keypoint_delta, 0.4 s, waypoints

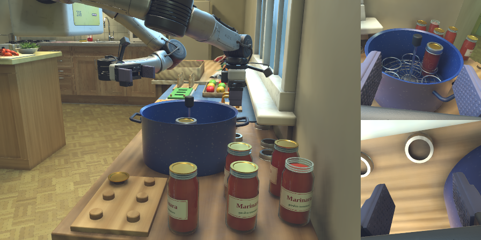R 180 235 1049, 0 100 0, -12 0 -99, 71. L -128 147 1037, 74 0 -67, -67 0 -74, 86. Base. Camera 378, 0 28 96, 100 0 0

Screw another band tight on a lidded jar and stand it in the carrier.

R502625501485499501517499501 L500500500 B500500500
